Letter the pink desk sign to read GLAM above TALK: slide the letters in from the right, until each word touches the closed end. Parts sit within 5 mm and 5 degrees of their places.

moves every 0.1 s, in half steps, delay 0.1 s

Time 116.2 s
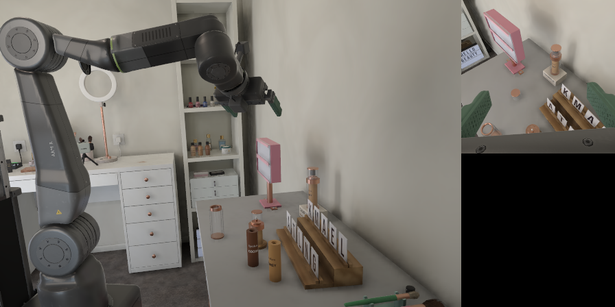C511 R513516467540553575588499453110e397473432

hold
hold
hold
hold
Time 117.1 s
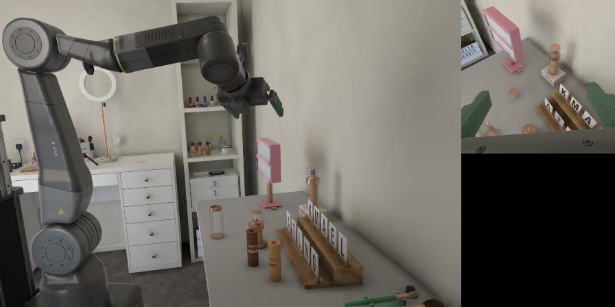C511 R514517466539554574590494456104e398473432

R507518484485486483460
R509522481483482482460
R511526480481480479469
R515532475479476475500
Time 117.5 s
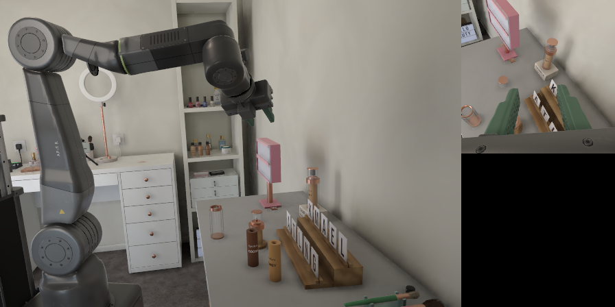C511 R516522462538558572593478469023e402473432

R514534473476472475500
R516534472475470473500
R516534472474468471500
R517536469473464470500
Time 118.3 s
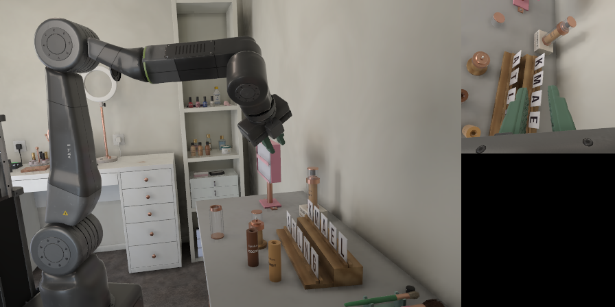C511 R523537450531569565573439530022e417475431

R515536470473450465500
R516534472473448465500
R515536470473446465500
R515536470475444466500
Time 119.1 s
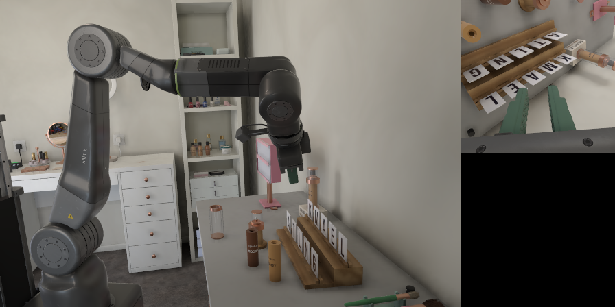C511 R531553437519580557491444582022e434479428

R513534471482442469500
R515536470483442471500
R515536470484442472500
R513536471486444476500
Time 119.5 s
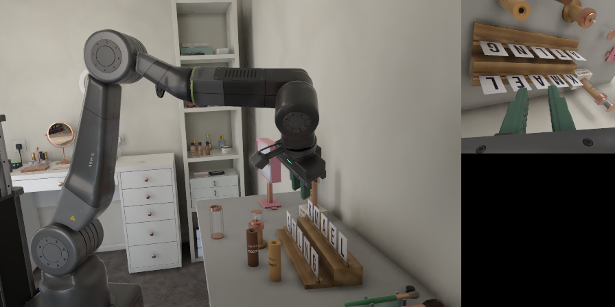C511 R534561431513584553445462574022e443483426

R513534471486446476500
R514534473489448477500
R514534473491450480500
R511534475492452482500
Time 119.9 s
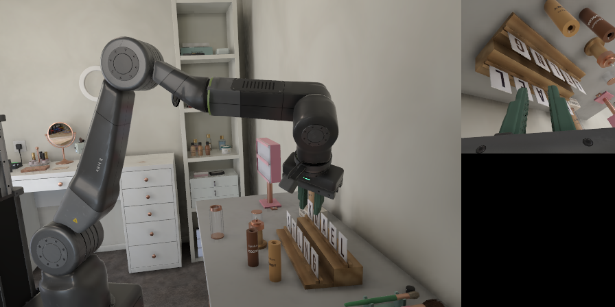C511 R538569425507587549415479548022e451487424

R510534478493454483500
R509530481494458485500
R509528483495464487500
R505524485496468489500
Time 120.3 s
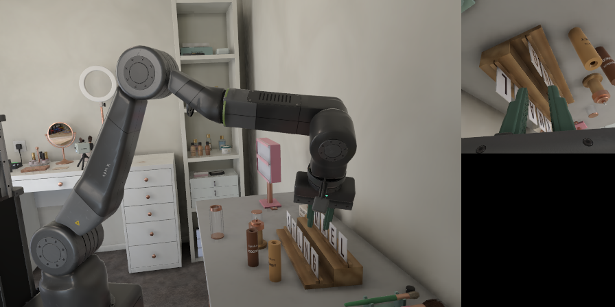C511 R540576420501589546402492518022e457491422

R505522488497470490500
R504518491498476492500
R502514492499482494500
R501510495500488496500
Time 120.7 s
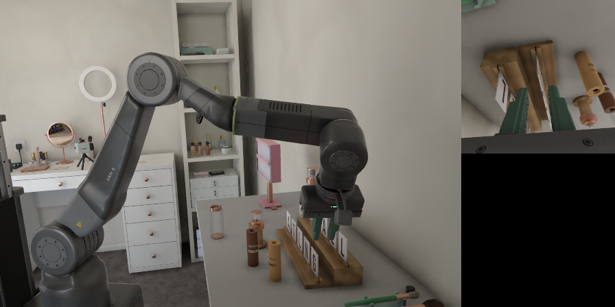C511 R541581417498589545400498498022e461494421

R501506497499492498500
R499502498499496498500
R498500501
hold
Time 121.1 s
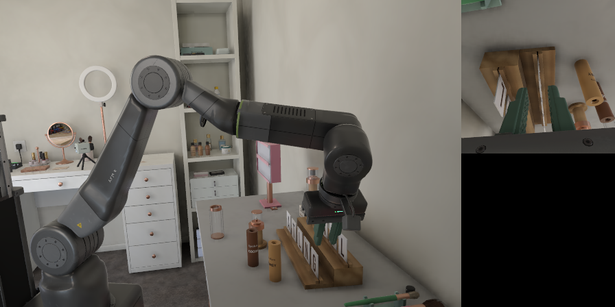C511 R542582417497590544400500493022e462495421

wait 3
R497498499
R496498500
hold
hold
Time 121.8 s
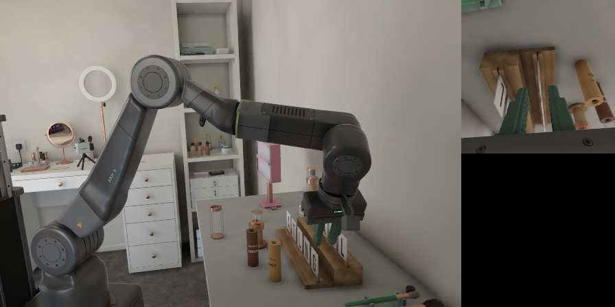C511 R541582417497590544400500493022e461495421

hold
R499506505
R496516514
R497528523
R496536528
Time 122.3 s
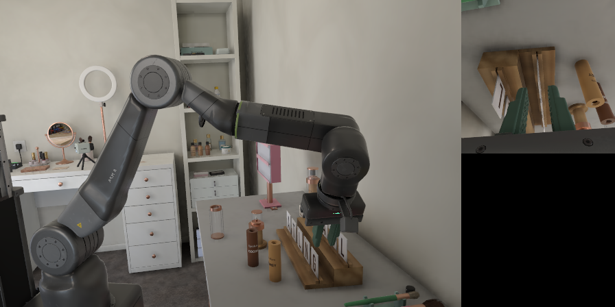C511 R541585419497590544400500493022e462495422

R495542531
R498544532
R497540527
R496534521
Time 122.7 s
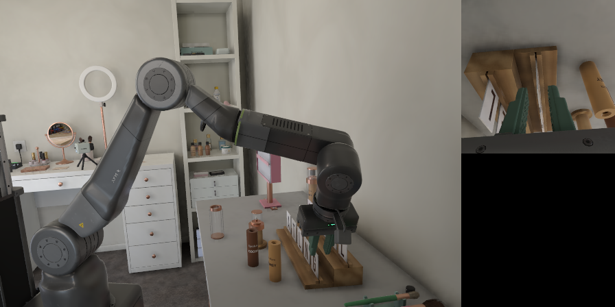C511 R541594425497590544400500493022e465496424

R496526514
R499518510
R499510505
hold
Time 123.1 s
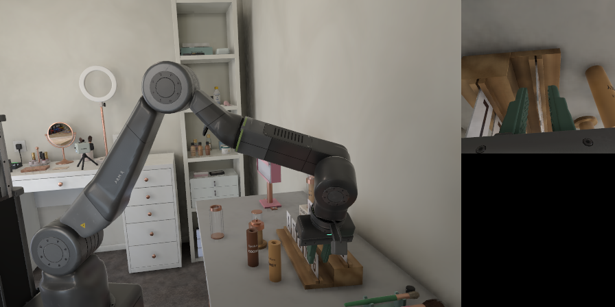C511 R541599428497590544400500493022e466498425

hold
R497498499500502500478
hold
R498498501500500500500
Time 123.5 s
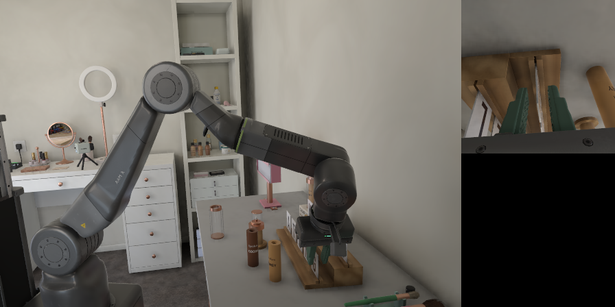C511 R541599428497590544400500494022e466497425

R500498500
hold
hold
hold
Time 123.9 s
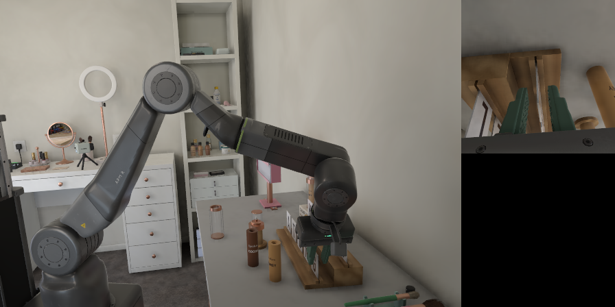C511 R541599428497590544400500494022e466498425

hold
hold
hold
R498496501
R498482501
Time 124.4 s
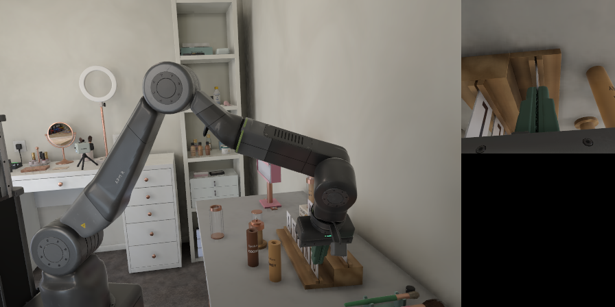C511 R541599428497590544400500494001e466497425

R497462499
R497436499
R498416501
R498404504
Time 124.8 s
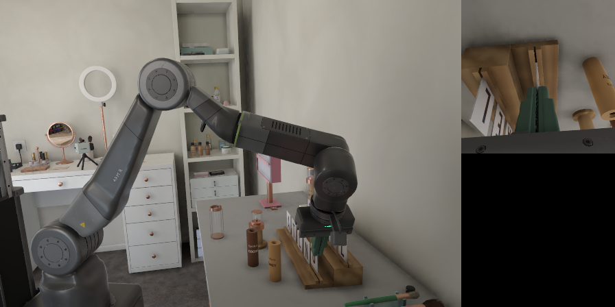C511 R541589428497590544400500494001e461494426

R496402509
R492406530
R486414552
R480438577
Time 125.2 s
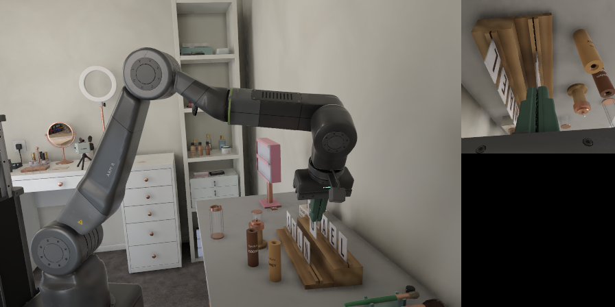C511 R540569432497590544400500494001e453488429

R477462592
R476482602500498500500
R475490603
R475492603502496499500
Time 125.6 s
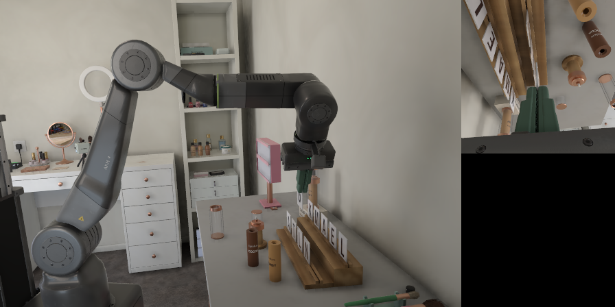C511 R535562452497590543400500493001e446485437

R475492603
R475492603501496502500
R473492604501496502500
R475492603500496500500
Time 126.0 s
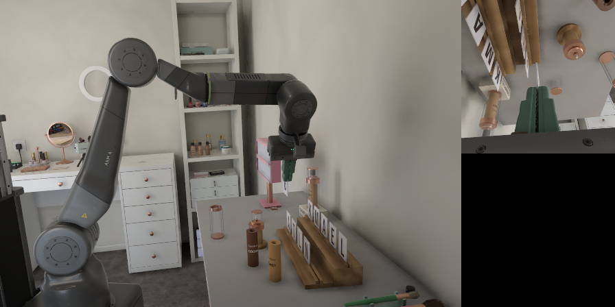C511 R530561475495590544400500490001e442483444

R475492603502496499500
R475490603502496499500
R476488602
R478484601500498500500
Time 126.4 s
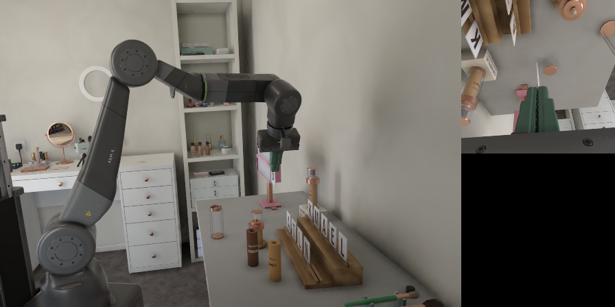C511 R525559497495590544401500488001e440483451

R478482601
R479484595
R481486586502498499500
R486490564
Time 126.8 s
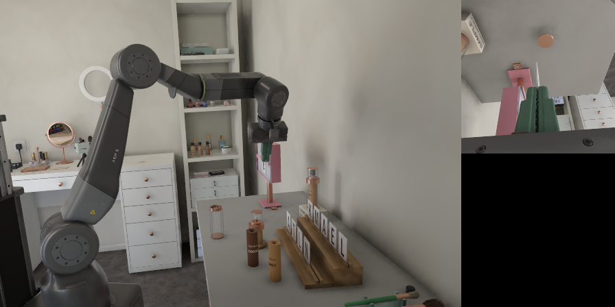C511 R521556518494590543401500487001e439485459

R489494541
R494496517
hold
hold
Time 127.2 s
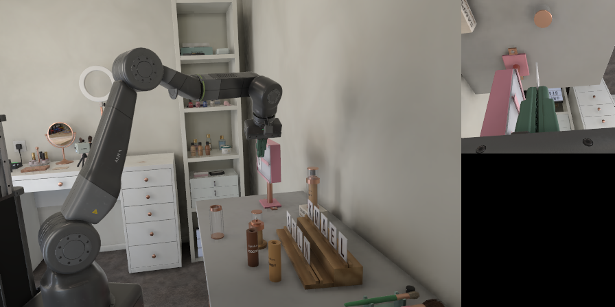C511 R519556526494590544401500486001e439486461

hold
hold
R498498497
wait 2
R496498498
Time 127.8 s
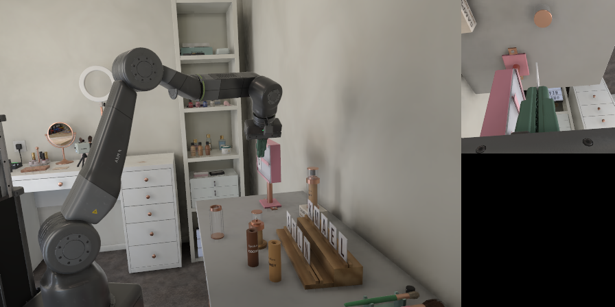C511 R519556526494590544401500486001e439486461

hold
hold
R513498502
R529498506
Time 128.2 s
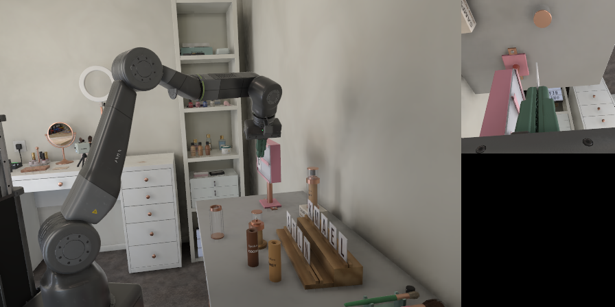C511 R520555526494590544401500486001e440486461

R545498513
R549496520
R536498523
R519498521
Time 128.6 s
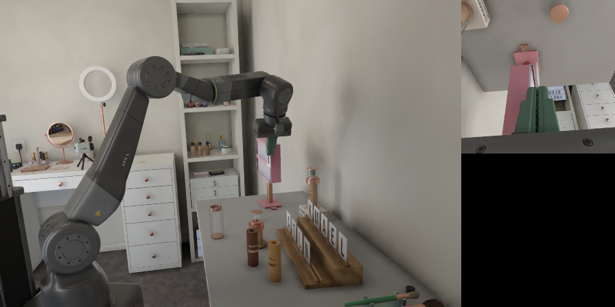C511 R529555530494590544401500486001e448492466

R505496513
hold
hold
hold
R497498506
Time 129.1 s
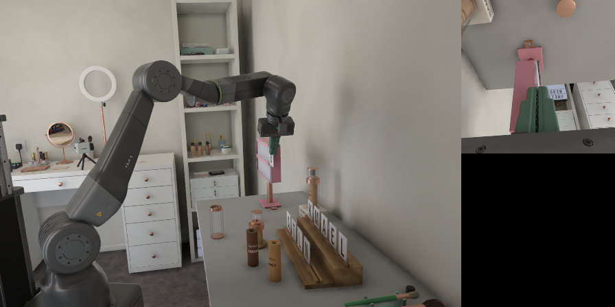C511 R530555532494590544401500486001e449493467

R495498515
R494498522
R495498526
R496500528
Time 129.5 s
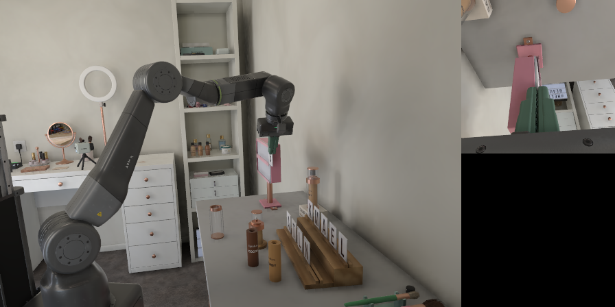C511 R530555536494590544401500486001e450494470

R495498526
R493498520
R495498515
hold
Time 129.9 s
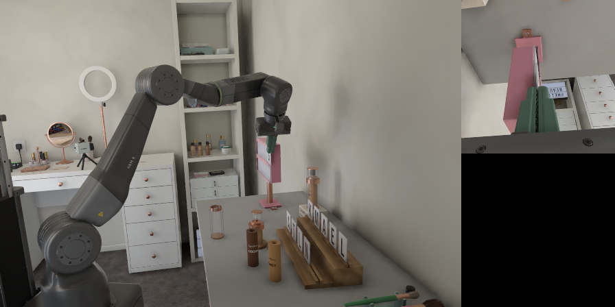C511 R529555541494590544401500486001e450495472

hold
hold
R499498498500500500521
hold
hold
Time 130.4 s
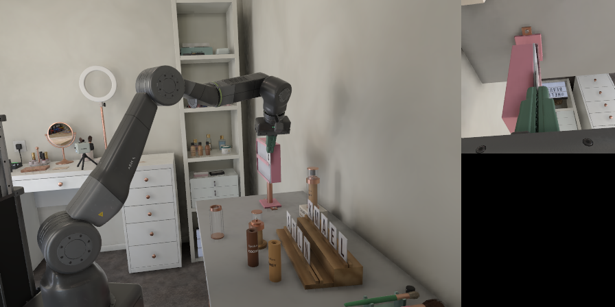C511 R529555542494590544401500486001e450495472

R496498498
hold
hold
R498496489
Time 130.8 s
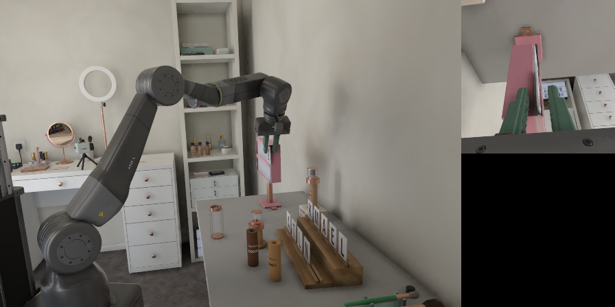C511 R529555542494590544401500486022e450495472

R501492474
R505490449
R507496422
R507508405
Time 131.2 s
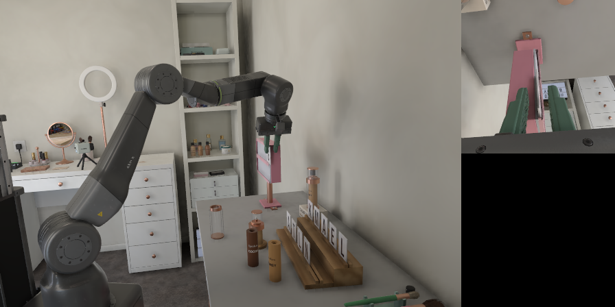C511 R530554534494590544401500486022e449493467

R506522399500502500500
R506532399
R506536399500502500500
R506538399500502500500
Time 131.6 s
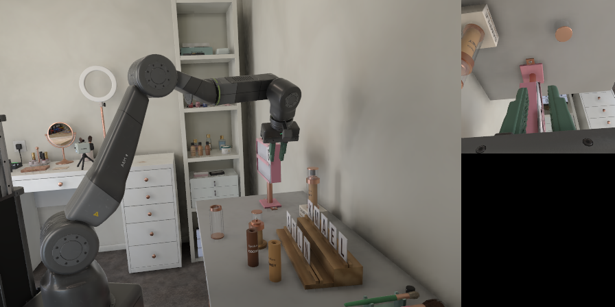C511 R532560513494590544401500487022e448489457

R506538399500504500500
R506538399
R506538399497504499500
R506538399497504499500
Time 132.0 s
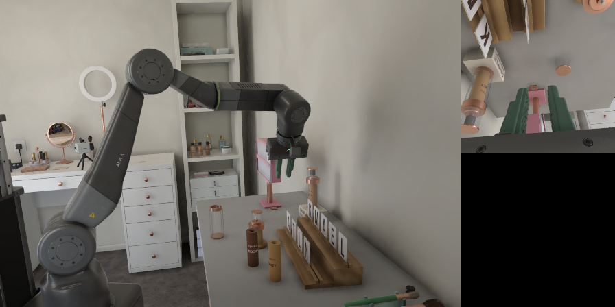C511 R534569492495589545401500489022e449487449

R505538397500504500500
R506540399500504500500
R507542401500504500500
R508546412
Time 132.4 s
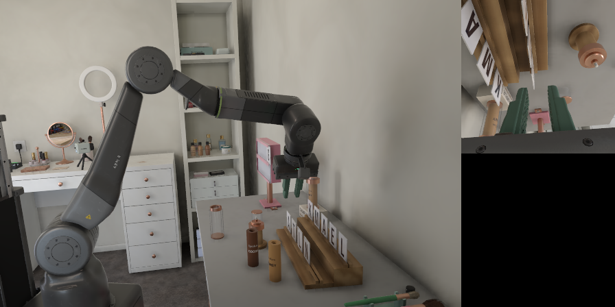C511 R536577470497589544400500493022e452488442

R513554423
R512554445
R509542467
R505524485499502498500
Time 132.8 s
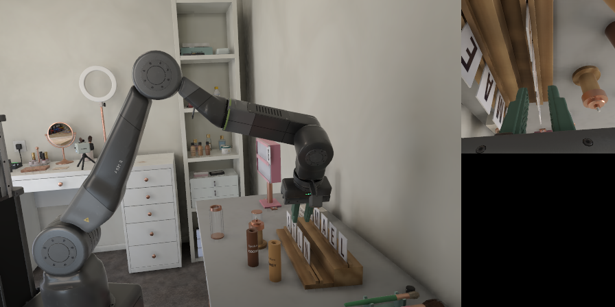C511 R538589456497589545400500493022e459492437

R501510495
hold
hold
hold
hold
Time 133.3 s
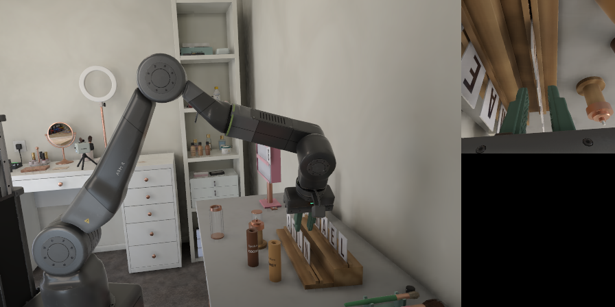C511 R539591455498590544400500494022e459492437

hold
R498498501
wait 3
R500508504
R499518510
R496528514
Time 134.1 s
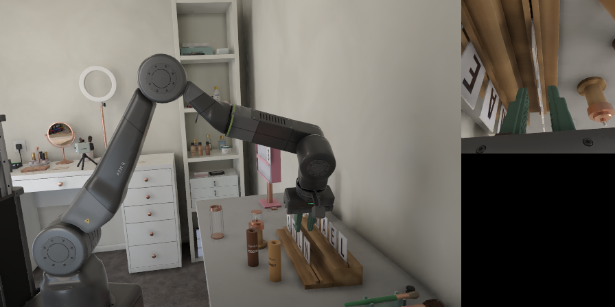C511 R539593456498590544400500494022e460493438

R497532515
R496528514
R497520511
R499508505500500500500
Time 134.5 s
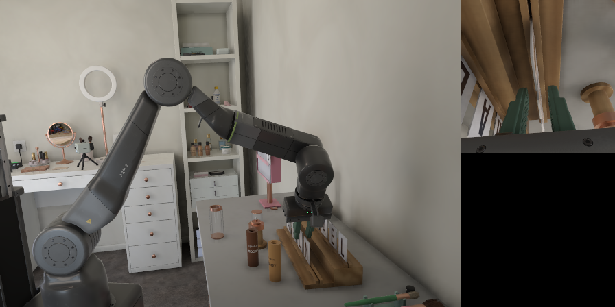C511 R539599459498590544400500494022e462495439

hold
hold
R497498499500500500478
hold
hold
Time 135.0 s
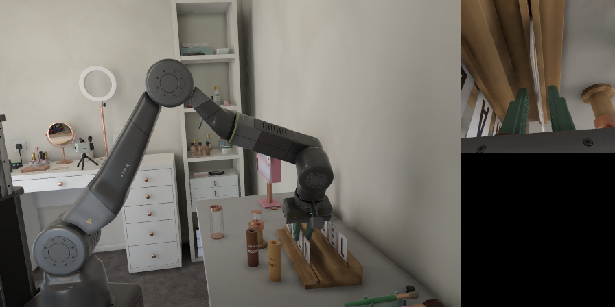C511 R539599459497590544400500494021e463495439

hold
R499496498
R499480498
R499460498
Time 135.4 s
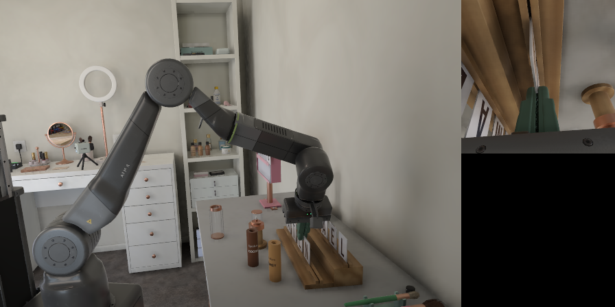C511 R539599459497590544400500494001e462494439

R497432499
R498412501
R499400505
R495398512
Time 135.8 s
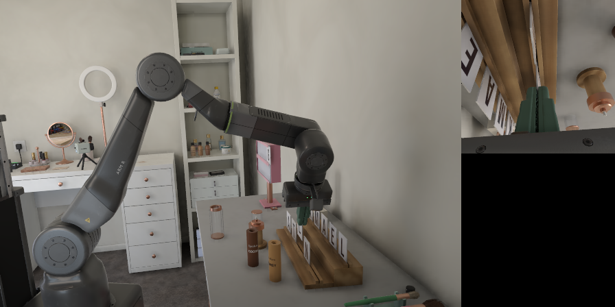C511 R539583459497590544400500494001e455490439

R494402534
R492414558500498500500
R490438585500496500500
R487460600500496500500
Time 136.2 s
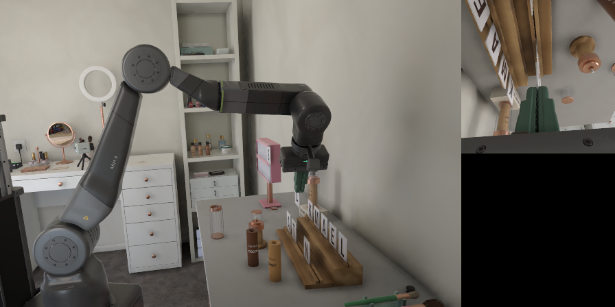C511 R538564468497590544400500493001e449486442

R486476606500496500500
R487482608500496500500
R485486609503496501500
R485486609503496501500
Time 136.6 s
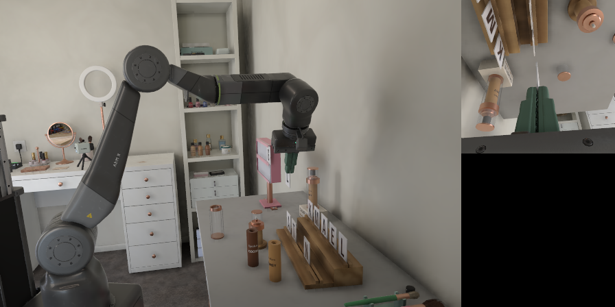C511 R535559491496590543400500490001e448487451

R485484609502496499500
R487484608500496500500
R485486601500496500500
R486488591
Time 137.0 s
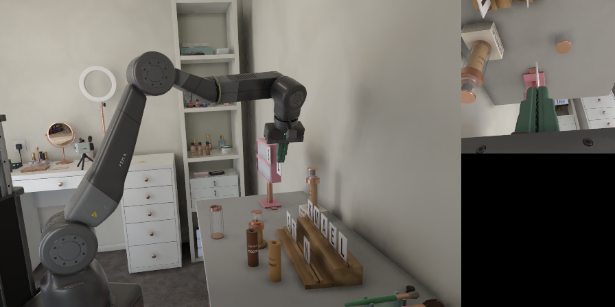C511 R533556515494590543401499487001e449490461

R489492569
R493494543502500499500
R498496520
hold
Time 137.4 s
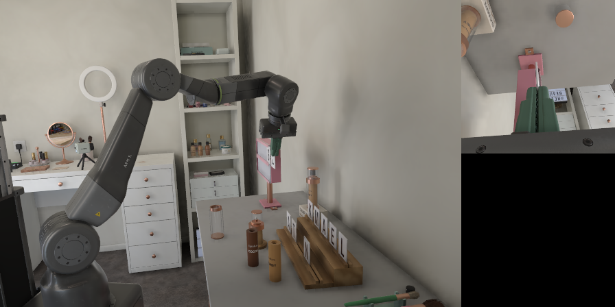C511 R531555528494590543401500487001e449492466

R497498499
hold
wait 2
R498498497
R497498495
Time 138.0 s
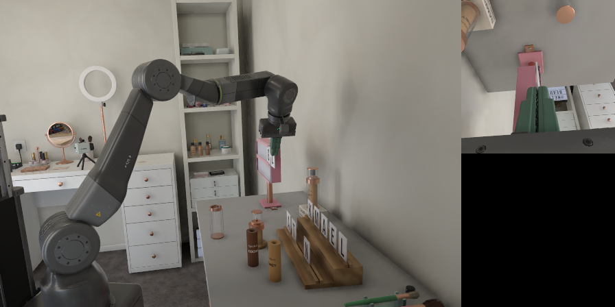C511 R531555529494590544401500487001e449492466

hold
hold
hold
R497498506
R495496515
